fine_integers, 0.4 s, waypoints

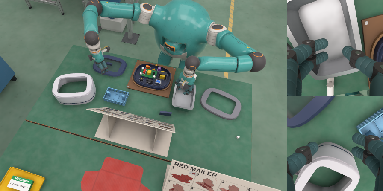R 538 -320 154, -1 1 -100, 45 90 0, 51, tips 0 -35 146, 12 34 147, -12 34 147. L 442 173 103, 3 -1 -100, -14 -99 1, 21, tips 0 20 146, 12 -19 146, -12 -18 146. Base. Camera 1123 233 1100, -47 -22 -86, -42 91 0
53756,-32018,15375,-7165,-30491,-71,5148,0,-3480,14570,1151,3386,14692,-1152,3370,14708,44153,17280,10340,31209,-2220,456,2126,0,2001,14553,1152,-1854,14624,-1152,-1817,14635,0,0,0

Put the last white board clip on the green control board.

58621,-41372,13091,-12352,-28843,28,5133,0,-3491,14566,1151,3395,14685,-1151,3379,14701,47048,28101,8739,30436,7137,310,2186,0,1980,14516,1152,-1865,14619,-1151,-1828,14630,20,7,0
